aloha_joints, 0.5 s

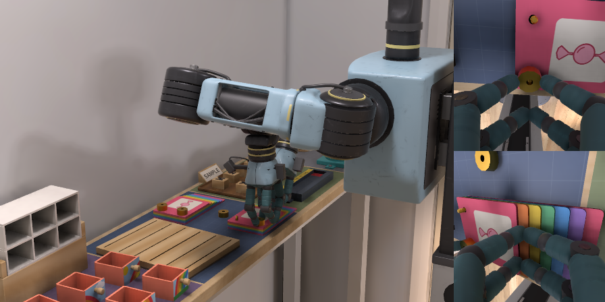R joints 65 67 -88 121 -87 51 -44, 380 -131 842, 1 54 -84, 1 -84 -54, 0, tips 19 -10 131, 19 1 127, -19 -2 126, -19 -14 130. L joints 97 12 -111 107 -84 69 6, 334 -22 858, -8 -1 -100, 6 -100 0, 19, tips 19 18 130, 19 -17 131, -19 -6 127, -19 6 127. Torso joints 672. Base. Camera -336 1298 1455, 48 -83 -29, -87 -50 -1
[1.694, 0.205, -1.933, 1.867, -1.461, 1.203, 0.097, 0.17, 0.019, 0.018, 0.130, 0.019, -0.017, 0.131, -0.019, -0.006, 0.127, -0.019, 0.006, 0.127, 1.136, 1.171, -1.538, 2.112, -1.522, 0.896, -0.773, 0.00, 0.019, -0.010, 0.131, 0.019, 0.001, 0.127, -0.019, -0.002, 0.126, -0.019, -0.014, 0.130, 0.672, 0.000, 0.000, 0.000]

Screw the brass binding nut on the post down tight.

[1.698, 0.196, -1.936, 1.860, -1.508, 1.288, -1.154, 0.03, 0.019, 0.008, 0.127, 0.019, 0.002, 0.124, -0.019, -0.001, 0.125, -0.019, 0.001, 0.125, 1.130, 1.159, -1.547, 2.101, -1.533, 0.894, -0.772, 0.00, 0.019, -0.005, 0.129, 0.019, 0.003, 0.128, -0.019, 0.001, 0.127, -0.019, -0.007, 0.128, 0.671, 0.000, 0.000, 0.000]
